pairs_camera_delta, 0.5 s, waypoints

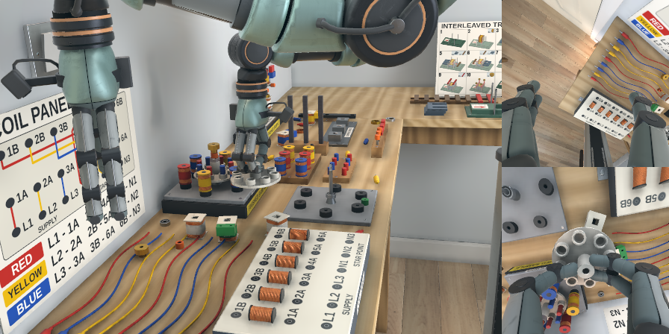R 8 8 1114, 4 96 27, -40 27 -88, 12, tips 0 -17 129, 12 13 131, -12 13 131. L -158 16 617, 6 94 32, -24 -30 92, 126, tips 0 75 145, 12 -74 147, -12 -74 147. Base. Camera 1288, -5 -94 -32

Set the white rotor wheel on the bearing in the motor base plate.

R: position x=+156 y=-38 z=+69 rotation rx=+0.2 ry=+5.4 rz=+1.6 grip=-12 thumb thumb_x=+0 thumb_y=+6 thumb_z=-3 index index_x=+0 index_y=-7 index_z=-5 middle middle_x=+0 middle_y=-7 middle_z=-4 | L: position x=+0 y=-1 z=+1 | base forward=+0 left=+0 turn_left=+0.0
